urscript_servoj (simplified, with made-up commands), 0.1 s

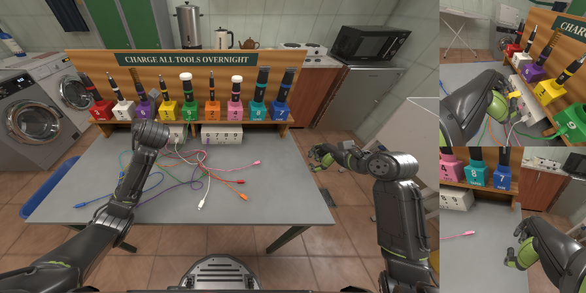R joints 4 36 20 121 50 -84 32, 448 -338 113, 17 42 -89, 96 -28 5, 17, tips 17 25 107, 17 69 107, 6 44 74, -10 40 66, -21 39 60. L joints 34 17 -23 118 -23 -106 106, 557 251 203, 77 -9 -63, -14 -99 -2, 3, tips 18 -33 107, 19 -59 109, 7 -45 62, -10 -44 56, -22 -42 50. Torso joints 386. Base. Head 0 46. Camera 102 -1 556, 70 0 -72, 0 -100 0
right: servoj([0.0781, 0.6359, 0.3477, 2.1177, 0.8756, -1.4618, 0.5627])
right: rq_move(211)
right: set_thumb([0.017, 0.025, 0.107])
right: set_index([0.017, 0.069, 0.107])
right: set_middle([0.006, 0.044, 0.074])
right: set_ring([-0.010, 0.040, 0.066])
right: set_little([-0.021, 0.039, 0.060])
left: servoj([0.5987, 0.2920, -0.4015, 2.0671, -0.3936, -1.8550, 1.8498])
left: rq_move(246)
left: set_thumb([0.018, -0.033, 0.107])
left: set_index([0.019, -0.059, 0.109])
left: set_middle([0.007, -0.045, 0.062])
left: set_ring([-0.010, -0.044, 0.056])
left: set_little([-0.022, -0.042, 0.050])
set_torso([0.386])
set_base([0.000, 0.000, 0.0000])
set_head([0.0005, 0.8011])

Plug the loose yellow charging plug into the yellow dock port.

right: servoj([0.0773, 0.6357, 0.3485, 2.1178, 0.8764, -1.4613, 0.5620])
right: rq_move(209)
right: set_little([-0.022, 0.040, 0.059])
left: servoj([0.6869, 0.2028, -0.4336, 1.9159, -0.4883, -1.9694, 1.8209])
left: rq_move(255)
left: set_thumb([0.019, -0.049, 0.098])
left: set_index([0.022, -0.041, 0.098])
left: set_ring([-0.010, -0.044, 0.055])
left: set_little([-0.021, -0.042, 0.051])
set_head([-0.0017, 0.7997])
